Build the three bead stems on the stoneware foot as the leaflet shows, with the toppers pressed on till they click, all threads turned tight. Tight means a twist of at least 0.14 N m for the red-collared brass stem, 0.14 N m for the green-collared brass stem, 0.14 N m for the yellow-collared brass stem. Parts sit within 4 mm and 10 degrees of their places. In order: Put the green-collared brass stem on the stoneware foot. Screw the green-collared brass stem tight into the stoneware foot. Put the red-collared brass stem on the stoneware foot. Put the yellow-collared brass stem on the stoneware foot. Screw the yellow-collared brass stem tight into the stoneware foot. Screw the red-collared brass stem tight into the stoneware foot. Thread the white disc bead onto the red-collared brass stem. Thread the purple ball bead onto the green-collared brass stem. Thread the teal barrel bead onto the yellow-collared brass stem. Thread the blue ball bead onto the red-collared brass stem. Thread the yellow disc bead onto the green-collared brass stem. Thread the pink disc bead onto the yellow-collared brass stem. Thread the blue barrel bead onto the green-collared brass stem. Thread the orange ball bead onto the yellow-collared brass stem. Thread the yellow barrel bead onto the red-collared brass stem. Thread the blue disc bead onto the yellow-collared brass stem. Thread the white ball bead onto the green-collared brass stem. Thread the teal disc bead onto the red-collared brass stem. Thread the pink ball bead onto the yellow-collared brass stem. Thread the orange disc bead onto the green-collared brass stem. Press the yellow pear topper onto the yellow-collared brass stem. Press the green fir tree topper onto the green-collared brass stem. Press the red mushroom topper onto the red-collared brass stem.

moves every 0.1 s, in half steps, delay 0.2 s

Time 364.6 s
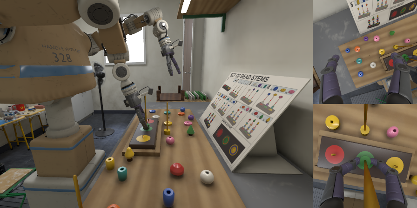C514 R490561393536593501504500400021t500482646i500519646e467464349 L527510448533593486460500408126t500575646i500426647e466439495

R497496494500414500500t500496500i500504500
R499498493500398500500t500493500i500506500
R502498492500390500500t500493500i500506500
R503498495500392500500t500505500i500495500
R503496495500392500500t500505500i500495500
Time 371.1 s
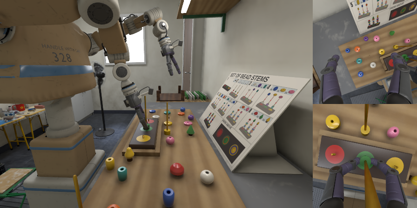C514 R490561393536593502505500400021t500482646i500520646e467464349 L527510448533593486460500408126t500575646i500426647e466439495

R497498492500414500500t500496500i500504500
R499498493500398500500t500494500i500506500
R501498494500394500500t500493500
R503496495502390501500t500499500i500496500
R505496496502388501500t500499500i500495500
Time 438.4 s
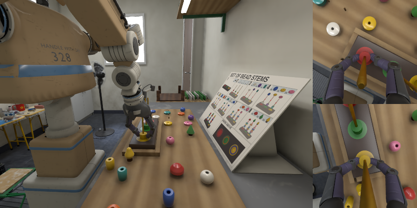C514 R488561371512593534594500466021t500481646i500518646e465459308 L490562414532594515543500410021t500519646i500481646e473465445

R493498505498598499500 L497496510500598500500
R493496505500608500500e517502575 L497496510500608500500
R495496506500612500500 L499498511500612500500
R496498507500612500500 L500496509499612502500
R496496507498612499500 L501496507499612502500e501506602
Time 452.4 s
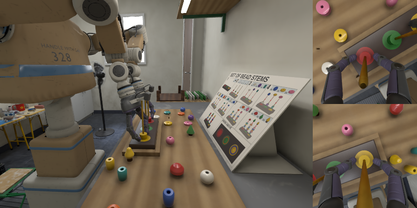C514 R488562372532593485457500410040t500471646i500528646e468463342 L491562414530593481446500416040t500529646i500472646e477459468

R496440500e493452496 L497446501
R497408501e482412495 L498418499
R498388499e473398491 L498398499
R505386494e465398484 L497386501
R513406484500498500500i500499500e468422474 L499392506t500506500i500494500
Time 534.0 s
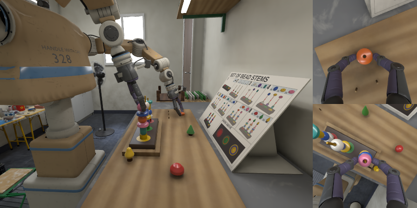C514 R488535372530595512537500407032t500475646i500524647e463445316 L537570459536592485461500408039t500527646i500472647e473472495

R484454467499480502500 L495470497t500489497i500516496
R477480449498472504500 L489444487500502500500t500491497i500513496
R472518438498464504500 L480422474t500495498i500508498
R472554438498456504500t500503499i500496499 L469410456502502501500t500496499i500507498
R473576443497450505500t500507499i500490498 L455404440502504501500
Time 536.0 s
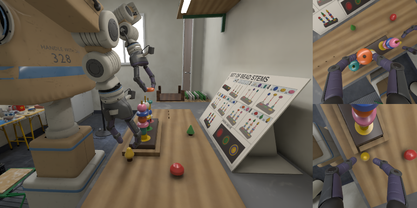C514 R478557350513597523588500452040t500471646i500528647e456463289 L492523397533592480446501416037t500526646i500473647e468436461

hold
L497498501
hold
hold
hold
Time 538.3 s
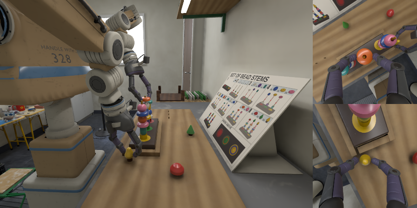C514 R479566351512597523588500453030t500477646i500523647e457469290 L489532393533592479445500416038t500527646i500472646e469442455

Rt500507497i500489496 L499496502i500496500
Rt500514494i500478491 L504474502t500503500
R499498502t500520491i500471487 L515454501500502500500
L541460504498504499500
R499494502t500519492 L569484502497506496500
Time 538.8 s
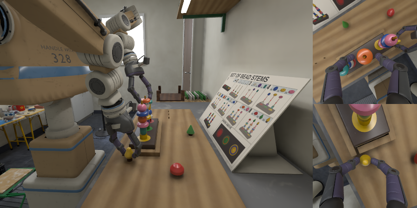C514 R479567351512597523588500453024t500481646i500521646e457470290 L489531393533592479445500416052t500535646i500466646e469441455

R499480502500502500500 L593522504495508493500
R500460504500504500500 L605552503492512489500t500496500i500504500
R500434509500514500500 L602570504490512488500t500495499i500507499
R502410514500524500500 L597576504490512488500t500497500i500503500
R504394522500538500500e500424522 L587578503492512489500t500494499i500510498
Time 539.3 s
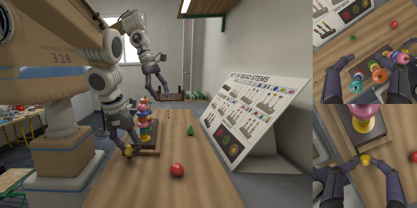C514 R479563351513597523588500452022t500481646i500520646e457467290 L509532393535590474440500420051t500534646i500467646e472446460

R508388531499546502500 L575572503492512489500t500500501i500499501
R513390541499550502500 L560562502493508492500
R516396547499550502500 L546548504494504495500
R517412550500546500500 L529536501496502495500i500498500
R519426550500540500500 L518524500497502496500
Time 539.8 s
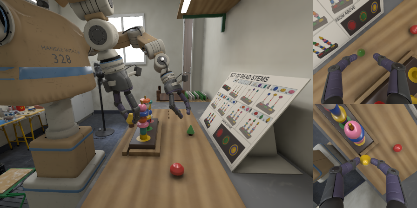C514 R481537357519597517567500425022t500481646i500520646e457449296 L531551393539585465433500426041t500530646i500472646e476465459

R518444548500530500500 L509510500499502497500
R515458544500520500500 L502502501
R511480535500510500500
R509492525500506500500
R504498514
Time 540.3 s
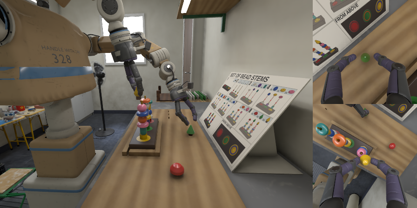C514 R487520369523597511540500408022t500481646i500520646e458437312 L536557393539584463431500428044t500530646i500470647e476471457

R500498504
hold
hold
hold
hold
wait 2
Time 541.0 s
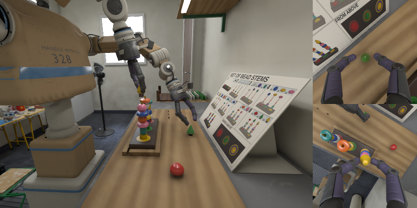C514 R488519372524597510537500407022t500481646i500520646e459437316 L536557393540584463431500427044t500530646i500470647e476471457

hold
R498498499 L496498500
hold
hold
L497496501
hold
hold
R495504502
R495512502
R496510503
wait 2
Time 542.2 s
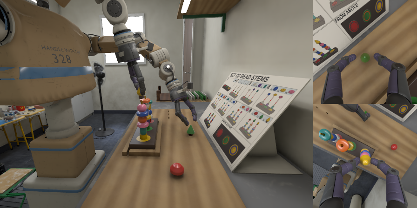C514 R488521372524597510537500407022t500481646i500520646e459438316 L536557393540584463431500427044t500530646i500470647e476471457

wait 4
R497500501498502499500
R497502501
R497506501
R497506501
R497508501
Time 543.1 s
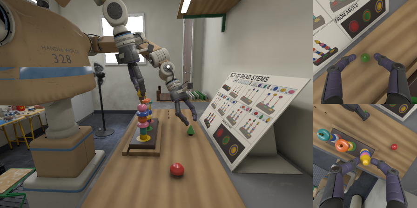C514 R488522372524597509537500407022t500481646i500520646e460438316 L536557393540584463431500427044t500530646i500470647e476471457

R497508501
hold
hold
hold
R497506501
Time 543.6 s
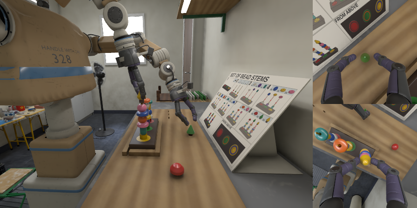C514 R488524372524597509537500407022t500481646i500520646e460439317 L536557393540584463431500427044t500530646i500470647e476471457

R497514501e504506500
R497516501
R496518500
R496518500
hold
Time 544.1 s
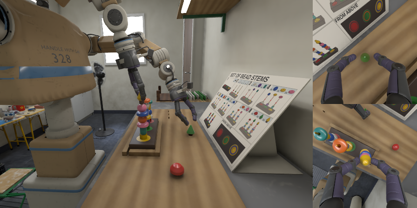C514 R488526372525596509537500407022t500482645i500521646e461439317 L536557393540584463431500427044t500530646i500470647e476471457

R496516498
hold
R496514498t500514495i500478492
R496506498t500505498i500492498
R496498498t500499500i500501500 L497500501
R496496498t500497500i500503500 L497516501
R496494500t500495500i500505500 L496536503
R496492500t500492500i500507500 L495546502
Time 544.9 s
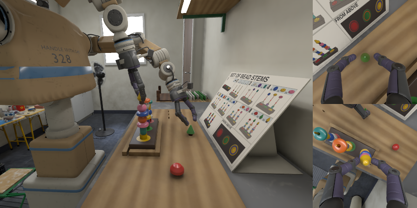C514 R488526372524597509537500407025t500481645i500522646e461440317 L536557393540584463431500427044t500530646i500470647e476471457

R497486501t500493501i500504501 L495542502t500494500i500505500
R497464501 L497530501
R502444496i500500501 L497520501t500494500i500505500
R513438480 L497510501t500494500i500505500
R527452458501500498500 Lt500494500i500505500
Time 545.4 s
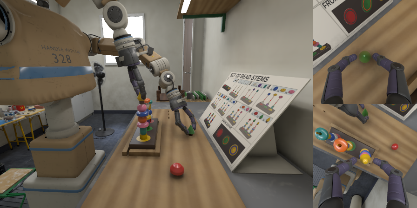C514 R488523372524597509537500407040t500472646i500529646e460438316 L536568393539584463431500427036t500526646i500473647e476479455

R544484433502500496500 L497500501t500499500i500501500
R557522413501500494500t500495500i500505500 Lt500493497i500512496
R560556407502500492500 Lt500486494i500523491
R555574412503500490500i500504500 Lt500480492i500529488
R551592421503500490500e500566444 L496498503
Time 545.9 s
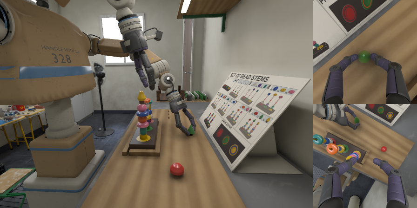C514 R497516359526596510537500407042t500470646i500529647e455437305 L536569393540584463431500427029t500522646i500476647e475480454

R543600432503500490500 L496496503
R535600446503500490500 L495480504
R526594459503500490500 L492460503
R516580474 L485430503
R507566486500500496500 L475410505
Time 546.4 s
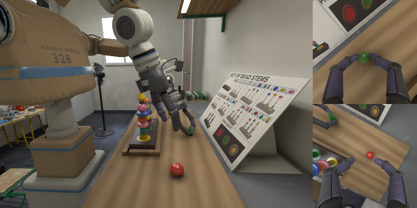C514 R511540339533594513537500407049t500467646i500533647e455454291 L536568393540584463431500427026t500521646i500478646e475479455

R503546495500500496500 L458396503
R499532497 L440392502
R498514499 L424396503e487408525
L413406502e483418520
L405418504
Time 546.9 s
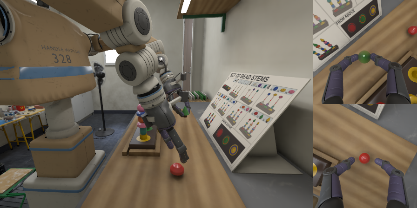C514 R514556334536592514537499407049t500467646i500533647e456465289 L528546393540583462431500427026t500521646i500478646e476460463

L399428503
L403446503
L410460503
L424472503
L437482503
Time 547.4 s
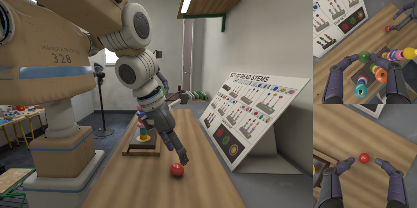C514 R514557334536592514537500407049t500467646i500533647e456465289 L504526393540583462431501427026t500521646i500478646e471442468

L452490502
L467496503
L481496501
hold
hold
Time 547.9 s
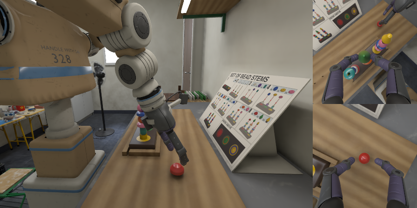C514 R514557334536592514537500407049t500467646i500533647e456465289 L489522393540584462431500427026t500521646i500478646e468436466

hold
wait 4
L499498502500498500500
R498496504
hold
hold
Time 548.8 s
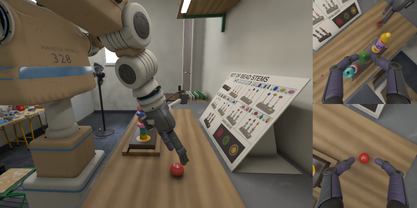C514 R514557334536592514537499407049t500467646i500533647e456465289 L489522393540584463432500427026t500521646i500478646e468436466

hold
L497504501
L497510501
R499498502 L497508501
hold
hold
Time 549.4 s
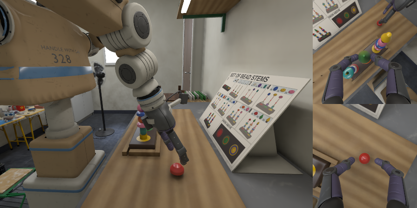C514 R514557334536592514537499407049t500467646i500533647e456465289 L489523393540584463432500427026t500521646i500478646e468436465

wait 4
L497500501
L496504503500502500500
L496506503
L498506504
L497508501
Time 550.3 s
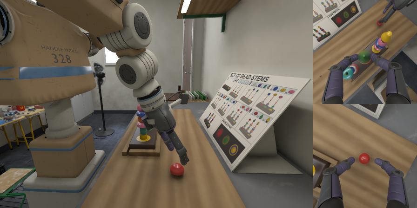C514 R514557334536592514537500407049t500467646i500533647e456465289 L489524393540584463431500427026t500521646i500478646e469437465

L497508501
L496504503
hold
hold
hold
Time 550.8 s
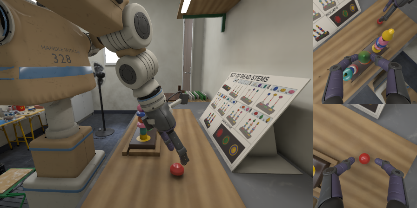C514 R514557334536592514537499407049t500467646i500533647e456465289 L489527393539584463431500427026t500520646i500478646e469439464

L497506501
L497514501
L497516501
L496518503
L496520503
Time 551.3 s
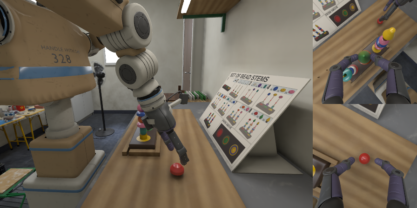C514 R514557334536592514537499407049t500467646i500533647e456465289 L489528393540584463431500427027t500520645i500477646e470440464

hold
hold
L498506504501500503500t500491497i500515496e499500497
R501500503 L498498504t500501500i500501500
R500518504503500499500 L496496503t500502500i500498500
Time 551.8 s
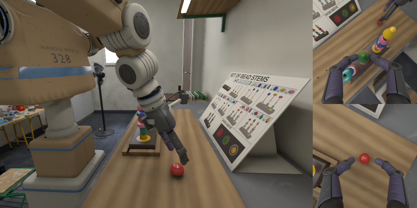C514 R514557334536592514537499407049t500467646i500533647e456465289 L489529393540583462431500427027t500520645i500476646e470441464

R498536504 L496494503t500504500i500496500
R496544500500500500500 L497492501t500508500i500494500
R497540501t500505500i500495500 L498486504i500493500
R496528503 L498466508i500497501
R496518503t500505500i500495500 L495444518500496500500i500500501
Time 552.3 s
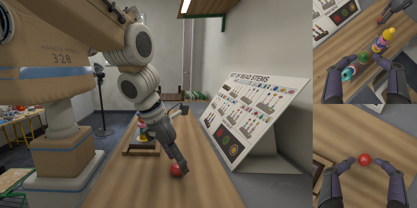C514 R514565334536592515537500407049t500467646i500533647e457470290 L489528393539584463431500427039t500527645i500471646e469439464

R496510503t500505500i500495500 L491424543504488505500
Rt500505500i500495500 L490416571507480508500t500501501
R499500502t500505500i500498500 L487428597508474511500
R499498502t500507498i500489497 L486446612510470512500
Rt500514495i500479493 L485468614509470514500e463474575
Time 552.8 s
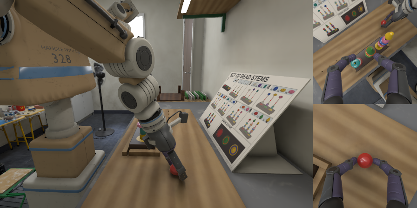C514 R514569335536592515537500407036t500474647i500527647e458473290 L488511404540586469439500421044t500531646i500470647e463428472

Rt500520492i500470487 L487486602507474513500
Rt500519493i500470488 L488502587506480510500
R497494501t500519493i500470488 L491510570503488506500
R497478501 L492512550503492504500
R498454504 L494510533
